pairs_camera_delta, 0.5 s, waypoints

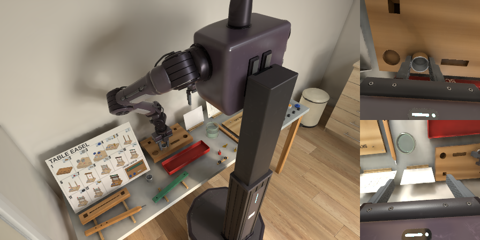R 104 -121 1288, 7 75 66, -82 42 -39, 110. L -94 154 1328, 6 75 66, 82 -41 39, 35. Base. Camera 1797, -7 -75 -66

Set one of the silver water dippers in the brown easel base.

R: position x=+0 y=+0 z=+0 rotation rx=+0.0 ry=-0.1 rz=+0.0 | L: position x=+0 y=+1 z=+1 rotation rx=-0.1 ry=-0.1 rz=-0.2 grip=+11 | base forward=+0 left=+0 turn_left=+0.0
